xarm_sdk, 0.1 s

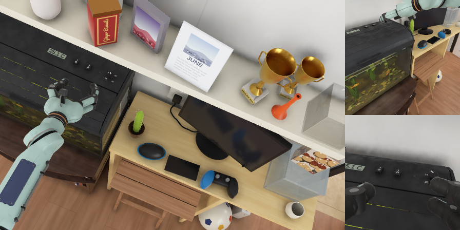R 794 36 1191, 88 11 -46, 13 -99 0, 72, tips 0 -48 177, 15 46 178, -15 46 179. L 390 317 1263, 67 -63 -39, -65 -75 8, 152, tips 0 92 177, 15 -91 178, -15 -91 178. Camera 334 -268 2243, 43 -2 -90, 35 -92 19
right.set_servo_cartesian([794.0, 36.4, 1190.9, 179.7, -62.3, 7.8])
right.set_gripper_position(402)
right.move_thumb(0.0, -48.3, 177.1)
right.move_index(15.2, 46.2, 178.3)
right.move_middle(-15.2, 46.2, 178.6)
left.set_servo_cartesian([390.2, 316.6, 1262.8, 168.3, -66.2, -30.2])
left.set_gripper_position(850)
left.move_thumb(0.0, 92.1, 176.6)
left.move_index(15.2, -90.6, 178.0)
left.move_middle(-15.2, -90.6, 178.0)

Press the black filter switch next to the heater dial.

right.set_servo_cartesian([789.9, 34.4, 1192.5, 179.6, -62.1, 6.4])
right.set_gripper_position(420)
right.move_thumb(0.0, -49.9, 177.1)
right.move_index(15.2, 48.0, 178.3)
right.move_middle(-15.2, 47.9, 178.6)
left.set_servo_cartesian([390.5, 316.1, 1262.7, 168.4, -66.2, -30.2])
